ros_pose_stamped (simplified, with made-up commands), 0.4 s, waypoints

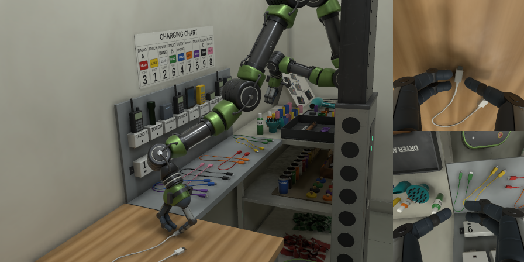R 336 -321 200, 23 0 -97, 0 100 0, 21, tips 0 -20 130, 12 18 131, -12 18 131. L 293 679 11, 1 14 -99, -100 10 0, 20, tips 0 19 129, 12 -18 131, -12 -18 131. Base. Camera -336 1610 646, 48 -83 -27, -87 -48 -6
right_pose: {position: {x: 0.3359, y: -0.3213, z: 0.2005}, orientation: {x: -0.001, y: 0.993, z: 0.002, w: 0.116}}
right_gripper: {position: 0.0213}
right_thumb: {thumb_x: 0.0000, thumb_y: -0.0201, thumb_z: 0.1300}
right_index: {index_x: 0.0115, index_y: 0.0181, index_z: 0.1307}
right_middle: {middle_x: -0.0115, middle_y: 0.0184, middle_z: 0.1310}
left_pose: {position: {x: 0.2930, y: 0.6792, z: 0.0113}, orientation: {x: -0.670, y: 0.739, z: 0.048, w: 0.050}}
left_gripper: {position: 0.0200}
left_thumb: {thumb_x: 0.0000, thumb_y: 0.0187, thumb_z: 0.1290}
left_index: {index_x: 0.0115, index_y: -0.0183, index_z: 0.1306}
left_middle: {middle_x: -0.0115, middle_y: -0.0183, middle_z: 0.1311}
base: {forward: 0.0000, left: 0.0000, turn_left: 0.000}

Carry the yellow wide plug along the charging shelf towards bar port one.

right_pose: {position: {x: 0.3359, y: -0.3213, z: 0.2005}, orientation: {x: -0.001, y: 0.993, z: 0.003, w: 0.116}}
right_thumb: {thumb_x: 0.0000, thumb_y: -0.0207, thumb_z: 0.1303}
right_index: {index_x: 0.0115, index_y: 0.0187, index_z: 0.1311}
right_middle: {middle_x: -0.0115, middle_y: 0.0187, middle_z: 0.1311}
left_pose: {position: {x: 0.2934, y: 0.6792, z: 0.0291}, orientation: {x: -0.670, y: 0.739, z: 0.048, w: 0.050}}
left_gripper: {position: 0.0203}
left_thumb: {thumb_x: 0.0000, thumb_y: 0.0183, thumb_z: 0.1289}
left_index: {index_x: 0.0115, index_y: -0.0189, index_z: 0.1305}
left_middle: {middle_x: -0.0115, middle_y: -0.0185, middle_z: 0.1310}
base: {forward: 0.0000, left: -0.0003, turn_left: 0.000}
